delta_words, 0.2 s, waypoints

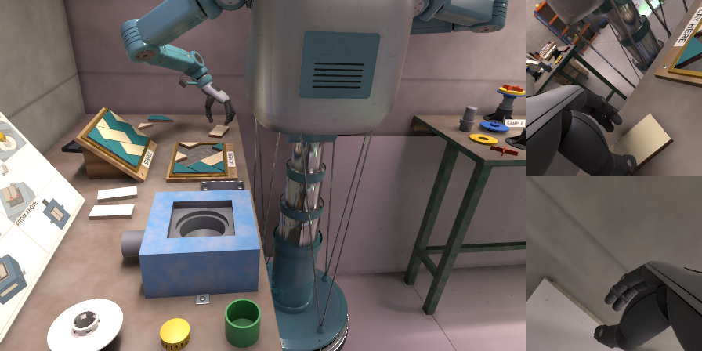R 415 278 1396, 0 100 0, -13 0 99, 32, tips 15 23 124, 24 70 125, 7 70 126. L -145 439 1254, 0 100 0, -98 0 20, 45, tips 15 -17 124, 24 -76 125, 6 -77 125. Base. Camera 490, 2 47 88, 100 -5 0

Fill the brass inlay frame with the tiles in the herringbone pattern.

R right 0t500500500i500500500m500500500 L down 18 near 1 tipaway 0 open 1t500500500i500500500m500500500 B500500500
